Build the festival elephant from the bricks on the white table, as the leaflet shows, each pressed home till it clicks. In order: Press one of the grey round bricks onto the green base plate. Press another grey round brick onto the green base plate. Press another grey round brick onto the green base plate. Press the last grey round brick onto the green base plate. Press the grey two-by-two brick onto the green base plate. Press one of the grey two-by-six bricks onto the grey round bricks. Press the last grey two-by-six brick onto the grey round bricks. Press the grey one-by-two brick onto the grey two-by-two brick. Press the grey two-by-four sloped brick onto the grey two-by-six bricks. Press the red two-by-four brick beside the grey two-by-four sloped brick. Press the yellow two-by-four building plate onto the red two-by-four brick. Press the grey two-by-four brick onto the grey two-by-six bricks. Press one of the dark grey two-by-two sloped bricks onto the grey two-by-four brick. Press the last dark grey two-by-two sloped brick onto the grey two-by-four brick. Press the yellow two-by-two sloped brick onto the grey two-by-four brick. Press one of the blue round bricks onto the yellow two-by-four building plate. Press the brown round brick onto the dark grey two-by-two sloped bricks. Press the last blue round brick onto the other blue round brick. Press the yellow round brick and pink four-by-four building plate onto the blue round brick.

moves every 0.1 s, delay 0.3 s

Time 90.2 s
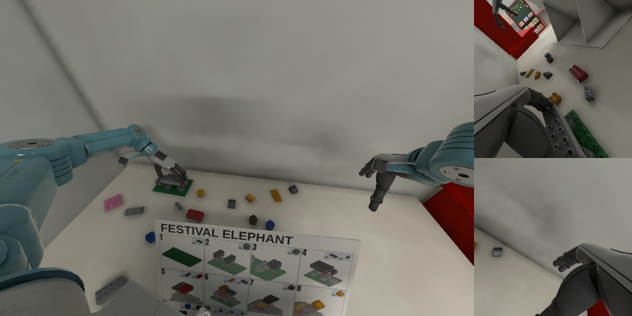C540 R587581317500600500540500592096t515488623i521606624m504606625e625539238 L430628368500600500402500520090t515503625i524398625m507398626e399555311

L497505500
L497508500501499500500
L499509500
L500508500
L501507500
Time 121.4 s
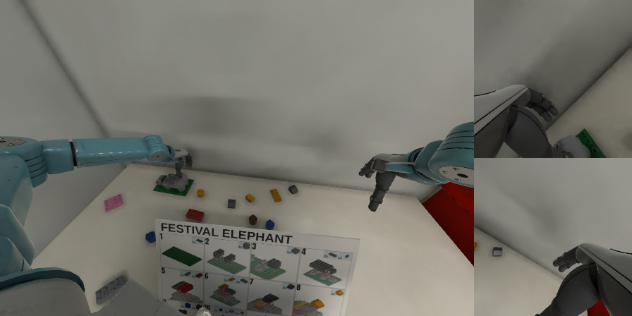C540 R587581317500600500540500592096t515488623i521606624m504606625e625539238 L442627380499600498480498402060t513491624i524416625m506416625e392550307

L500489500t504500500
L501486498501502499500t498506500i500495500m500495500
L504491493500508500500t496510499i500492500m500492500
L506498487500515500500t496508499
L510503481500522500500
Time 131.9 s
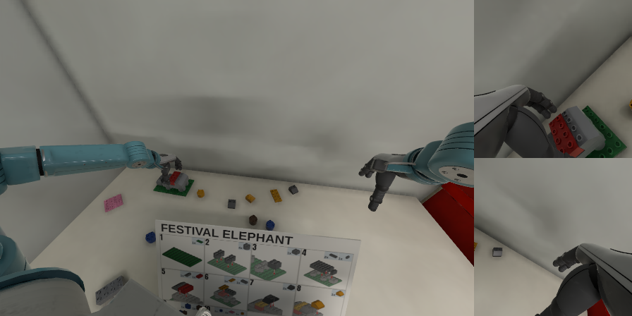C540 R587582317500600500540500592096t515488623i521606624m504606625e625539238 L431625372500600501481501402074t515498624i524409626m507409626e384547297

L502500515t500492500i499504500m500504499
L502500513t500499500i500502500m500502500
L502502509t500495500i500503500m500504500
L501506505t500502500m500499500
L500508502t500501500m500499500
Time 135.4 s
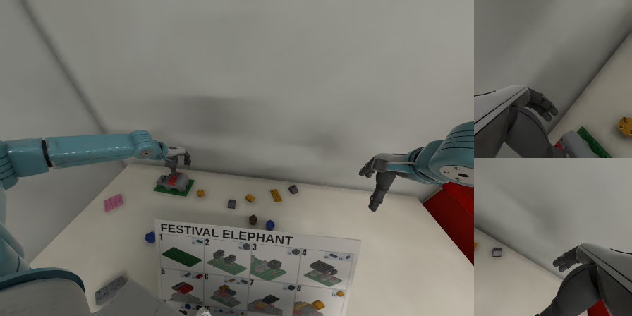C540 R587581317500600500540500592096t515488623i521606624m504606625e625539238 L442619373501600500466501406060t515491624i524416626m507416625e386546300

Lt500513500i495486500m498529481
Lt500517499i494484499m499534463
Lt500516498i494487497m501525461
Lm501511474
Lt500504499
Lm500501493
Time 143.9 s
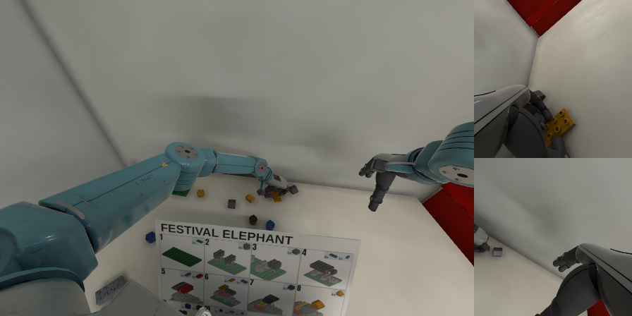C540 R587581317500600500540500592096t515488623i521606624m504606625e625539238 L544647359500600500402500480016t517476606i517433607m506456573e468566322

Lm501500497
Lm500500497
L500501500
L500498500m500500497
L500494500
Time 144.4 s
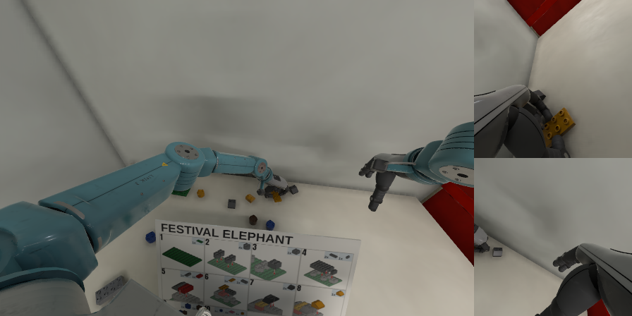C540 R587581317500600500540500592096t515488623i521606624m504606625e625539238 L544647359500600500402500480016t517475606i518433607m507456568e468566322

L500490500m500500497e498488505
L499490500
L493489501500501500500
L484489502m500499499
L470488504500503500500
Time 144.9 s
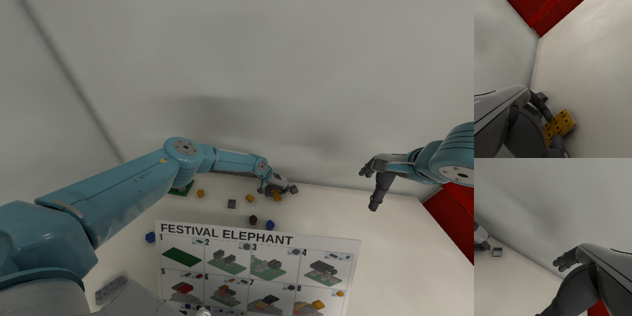C540 R587581317500600500540500592096t515488623i521606624m504606625e625539238 L544644358500600500402500480015t517475607i518433608m506456564e467562323

L458489505500505500500
L448490507500506500500e451491506
L442491507499506500500e448493502
L439491507499506500500e447496498
L438491507499506500500e450498494
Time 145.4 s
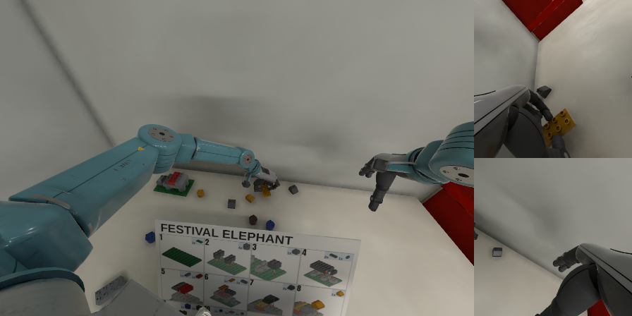C540 R587581317500600500540500592096t515488623i521606624m504606625e625539238 L526638361500600501401500486016t517475607i518433608m506455563e448556328

L439491507500507500500e454499491
L439492507500507500500e458499489
L439493507499506501500
L439491508499506501500
L439491508500507500500
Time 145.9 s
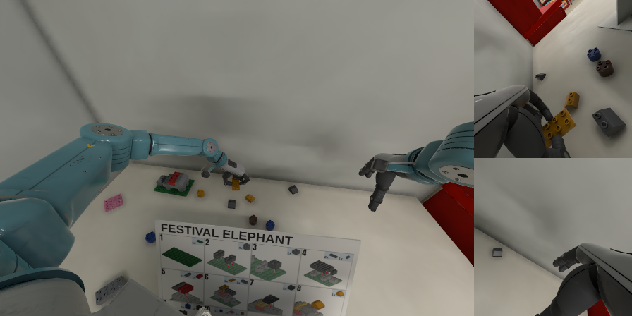C540 R587581317500600500540500592096t515488623i521606624m504606625e625539238 L493633365500600501400500498016t517475607i518433608m506455563e422554324

L439492508500507500500e476497488
L439492508499506501500e481495489
L440492508499506501500e486497491
L444493507499506500500e491499494
L450495506500505500500e494500496
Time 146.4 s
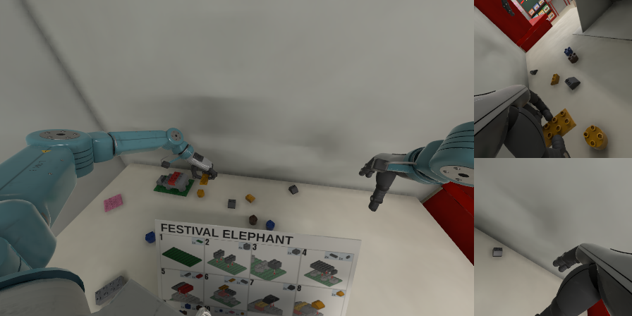C540 R587581317500600500540500592096t515488623i521606624m504606625e625539238 L460628369500600501400500510016t517475607i518433608m506455563e406553317

L459497505500504501500e498501499
L467500504500503501500e502502501
L477503503500502501500
L486505502500502500500
L494504501
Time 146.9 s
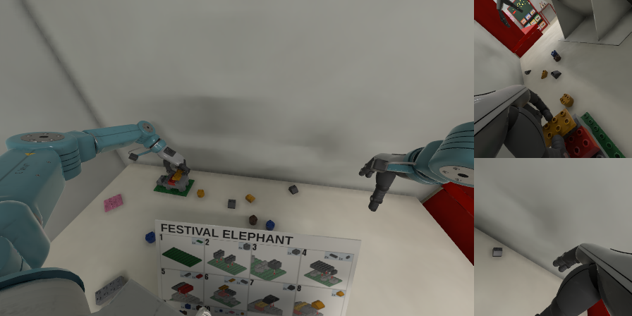C540 R587581317500600500540500592096t515488623i521606624m504606625e625539238 L434626372500600500402500519016t517475607i518433608m506455563e403553315

L499501500500500501500
L500500500
L500500500
hold
L501502500
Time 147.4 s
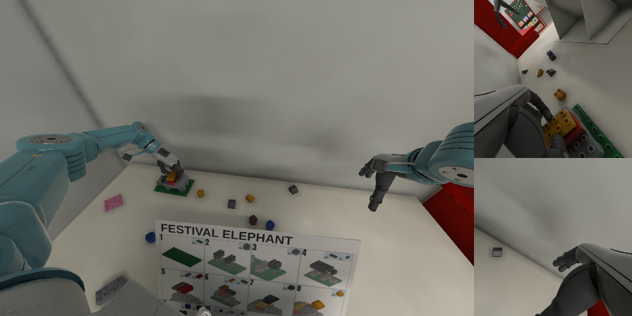C540 R587582317500600500540500592096t515488623i521606624m504606625e625539238 L431628372500600500402500520016t517475607i518433608m506455563e404555315

L501503500
L501503500
L500503500
L500503500
L501503500
L501502500
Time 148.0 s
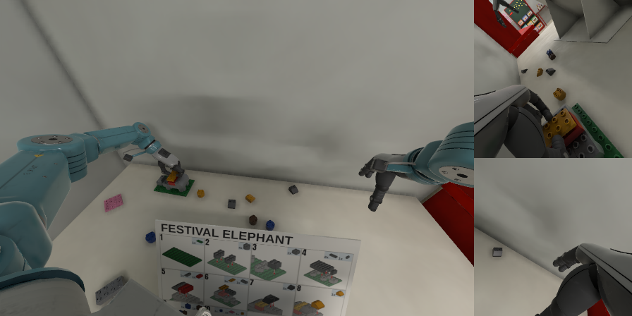C540 R587582317500600500540500592096t515488623i521606624m504606625e625539238 L432629372500600500402500520016t517475607i518433608m506455563e405555316

L500502500
L499502501
L498503501
L500502501
L501501501499500500500
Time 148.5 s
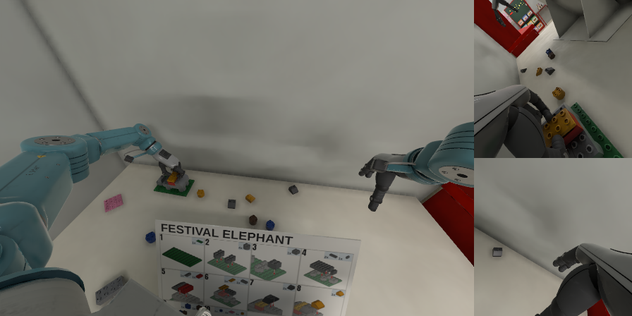C540 R587582317500600500540500592096t515488623i521606624m504606625e625539238 L432630372500600500402500520016t517475607i518433608m506455563e406556316

L502501500
L502501498
L500501498
L498501498
L497501500
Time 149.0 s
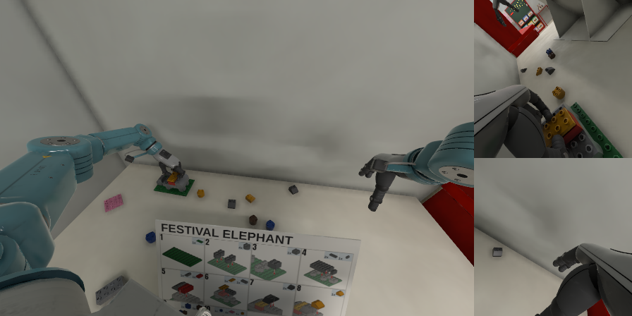C540 R587582317500600500540500592096t515488623i521606624m504606625e625539238 L432630372500600499402500520016t517475607i518433608m506455563e406556316

hold
L500502501
hold
L501503500
hold
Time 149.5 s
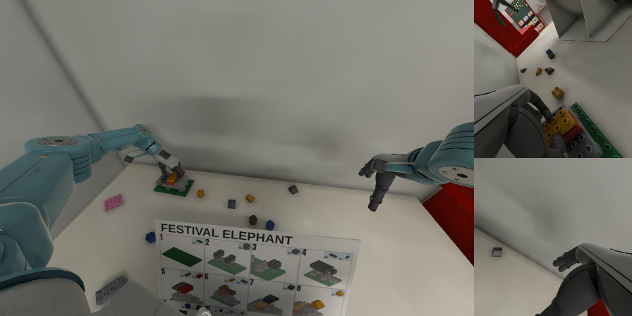C540 R587582317500600500540500592096t515488623i521606624m504606625e625539238 L432630372500600499402500520016t517475606i518433608m506455563e406557316

L501503500
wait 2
L501501500t500498499i500503499
L501500500t500499500i500501500
Lt500501500i500499500
Lt500502500i500498500
Lt500503500i500498500
Lt500504500i500497500
L500500500t499505500i499493500m500501504
Lt499503500i499493500m500500506
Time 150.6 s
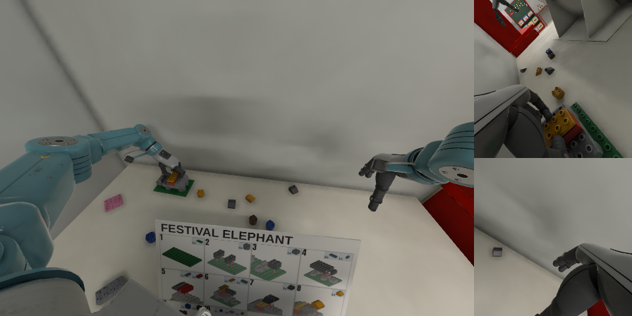C540 R587582317500600500540500592096t515488623i521606624m504606625e625539238 L432631372500600499402500520020t517477607i517430608m506455563e406557316

Li499494500m500500506
Li499496500m500500506
Li499498500m500501505
hold
Li500501500m500500502
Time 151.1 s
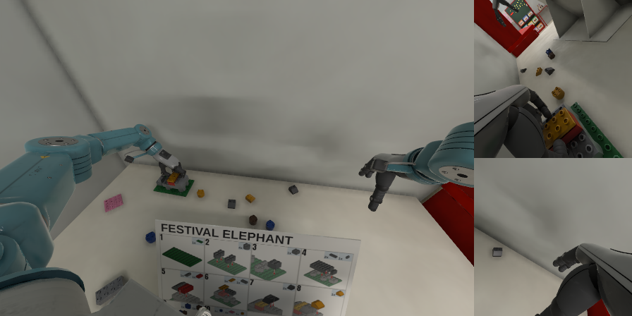C540 R587582317500600500540500592096t515488623i521606624m504606625e625539238 L432631372500600499402500520027t516481607i516423607m506456570e406557316

hold
Li500502501
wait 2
L499498500i500502500
L499495500
L500490500501500500500
L501487500
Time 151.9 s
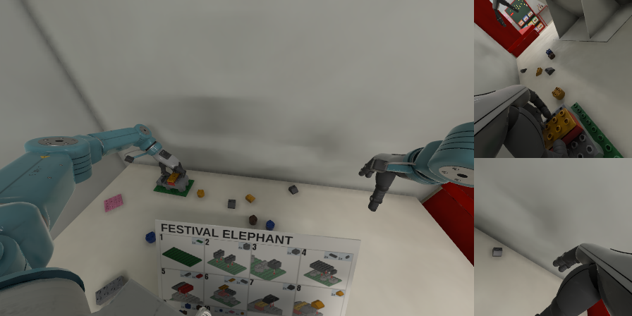C540 R587582317500600500540500592096t515488623i521606624m504606625e625539238 L432630372500600499402500520026t516481607i516424608m506456574e406556316

L500485500
L500484500
L500485501
L500489500
L500494500
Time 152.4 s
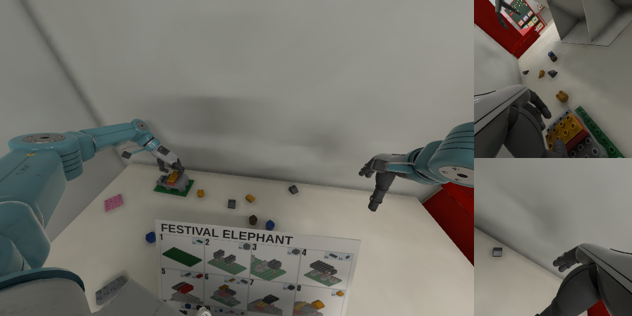C540 R587582317500600500540500592096t515488623i521606624m504606625e625539238 L432623372500600500402500520025t516481607i516425608m506456574e403553314

hold
hold
hold
Lt500501501i500499502m500500501
Lt501505508i500492510m499499512
Lt501514515i503481516m498490532
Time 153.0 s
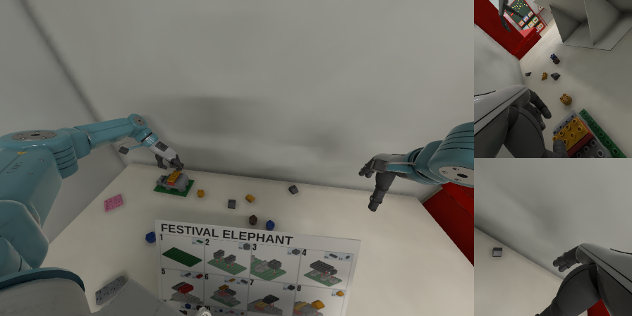C540 R587582317500600500540500592096t515488623i521606624m504606625e625539238 L432620372500600500402500520026t516481607i516425608m506456574e402551314

Lt500524515i503475513m499461546
Lt498525508i505480505m501441536
Lt500516501i506491500m502457516
Lt499507499i505497499m502475501
Lm501489499
Lm500493500
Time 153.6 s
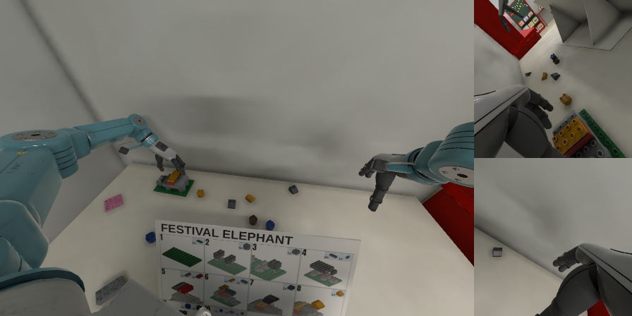C540 R587582317500600500540500592096t515488623i521606624m504606625e625539238 L432620372500600500402500520090t516508624i520396625m505410626e402552314

Lt499493501i500501500m500504500
L502500499t500489501i500506500m500511500
L504500499t500487501i500509500m500512500
L506500499t500488500m500512500
L507500498t500489500i500508499m500511500
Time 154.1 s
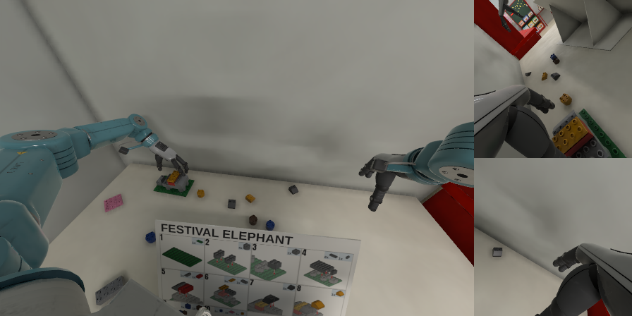C540 R587582317500600500540500592096t515488623i521606624m504606625e625539238 L432620372500600500402500520094t515508624i524400626m506398625e402551314

L507500498t500494500i500508499m500505500
L507500498t500496500i500503500m500504500
L508500498t500499500m500501500
L507500498t500494500i500502500m500504500
L507500498t500499500i500501500m500501500
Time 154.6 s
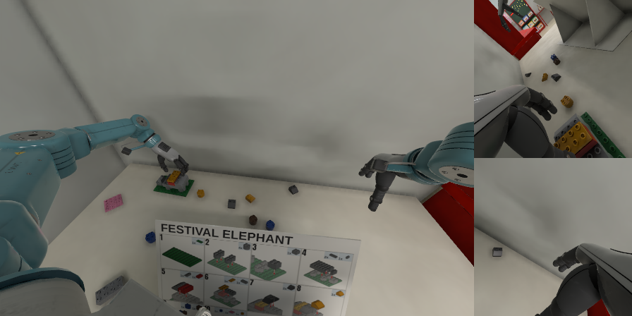C540 R587582317500600500540500592096t515488623i521606624m504606625e625539238 L435620371500600500402500520063t515492624i524414625m506414625e401551314

L507500498t500494500i500503500m500503500e500496501
L506500498t500502500i500501500m500499500
L505499499
L503500499
L503501499
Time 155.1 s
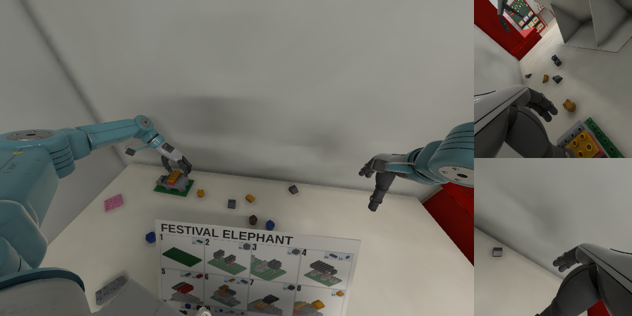C540 R587581317500600500540500592096t515488623i521606624m504606625e625539238 L439620370500600500402500520056t515487624i524415626m506417625e401550314

L502507499
L501513500
L500513500
L500509500
L499506500t500501500
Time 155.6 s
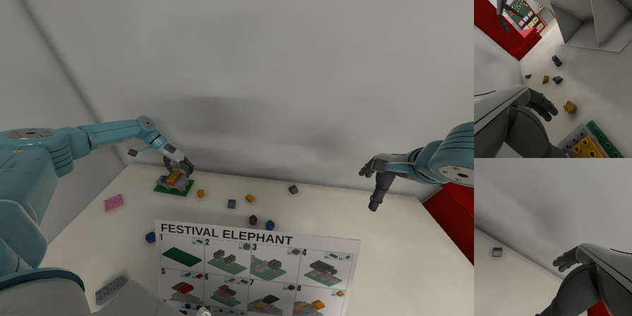C540 R587581317500600500540500592096t515488623i521606624m504606625e625539238 L441622370500600500402500520059t515490624i524415625m506416625e402551314

L499509500
L499511500
L499513499499500499500t499500500
L498514499
L498517499
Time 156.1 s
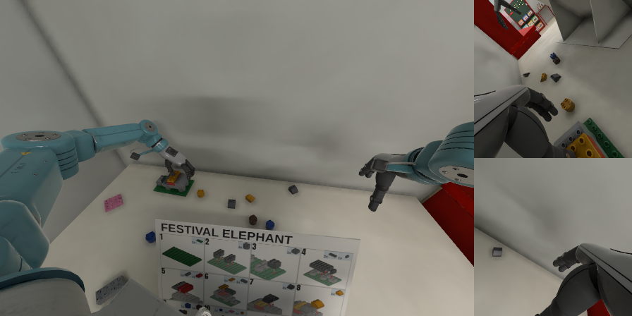C540 R587581317500600500540500592096t515488623i521606624m504606625e625539238 L441625370499600501402499520061t516491624i524415625m506416625e402552315

Lt498499501
Lt497498501
hold
hold
L497511499
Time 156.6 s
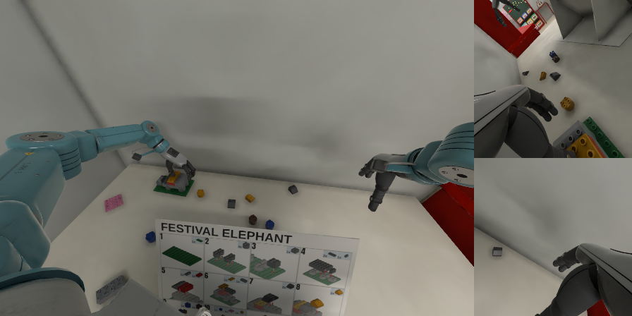C540 R587582318500600500540500592096t515488623i521606624m504606625e624539239 L441626371498600501402498519062t516492624i524415625m506416625e403553316

L497507499t496497501
L497502499
L498497499
L499491499
L500486498t500502500i500502500m500503500
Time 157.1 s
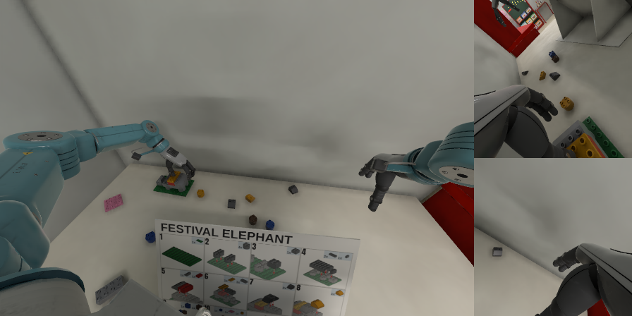C540 R587581317500600500540500592096t515488623i521606624m504606625e625539238 L441625370498600500402498519059t515489625i524415625m506416625e402552315

L499488490500503499500t502504499i500505500m500505500
L498494480500507500500m500505500
L498503467500513500500i500505500m500505500e484494488
L498511456500518499500t501497500i500501500m500501500e482495485
L499517448500521499500t501484499i500506499m500506498
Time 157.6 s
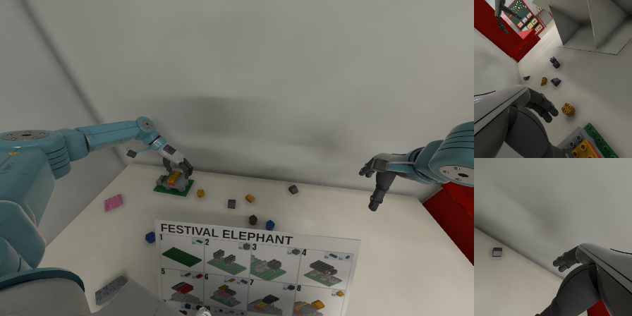C540 R587581317500600500540500592096t515488623i521606624m504606625e625539238 L440621365500600500403500524057t515492624i524420625m506420625e398550311

L499520443499524500500t500495500i500502500m500502500
L498520442499525500500t500495500
L495519442499523500500t500492499i500504500m500504500
L489514442499519500500t500499500i501500500m500499500
L483509443499514500500i500499500
